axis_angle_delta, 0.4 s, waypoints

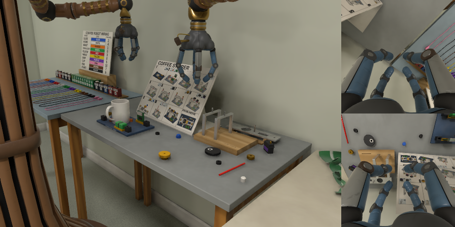R 539 -293 249, 0 0 -100, 70 72 1, 50, tips 0 -35 179, 35 0 179, 0 35 179, -35 0 179. L 637 306 267, 0 0 -100, -100 6 0, 42, tips 0 31 179, 31 0 179, 0 -31 179, -31 0 179. Base. Camera -281 -1000 452, 66 68 -31, 72 -69 1

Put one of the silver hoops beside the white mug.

right position: 3.6 -8.7 -0.1; rotation: -0.97 -0.20 -0.17 0.3; gripper: 5.0; thumb: 0.0 0.0 -0.1; index: 0.0 0.0 0.0; middle: 0.0 0.0 0.0; ring: 0.0 0.0 0.0
left position: 0.0 0.0 0.0; rotation: 0.55 0.79 0.26 0.5; gripper: 4.2; thumb: 0.0 0.1 0.0; index: 0.1 0.0 0.0; middle: 0.0 -0.1 0.0; ring: 0.0 0.0 0.0
base: 0.1 0.0 0.0
